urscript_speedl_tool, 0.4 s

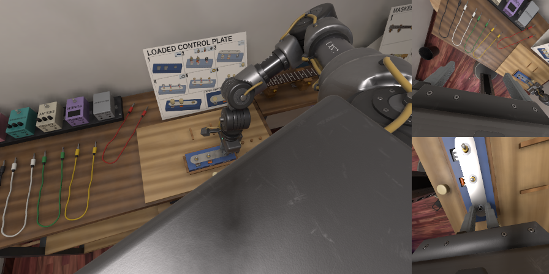R 71 689 334, -8 100 -2, -27 0 96, 21. L -518 248 210, 0 100 0, 81 0 58, 110. Head -36 60. Camera 747, 0 87 50, 100 0 0

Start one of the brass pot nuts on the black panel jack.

speedl(in_tool([-0.001, 0.000, 0.000, 0.00, 0.00, 0.00]), a=5) # right
rq_move(206) # right
speedl(in_tool([0.000, 0.000, 0.000, 0.00, 0.00, 0.00]), a=5) # left
rq_move(0) # left
set_head([0.00, 0.00])
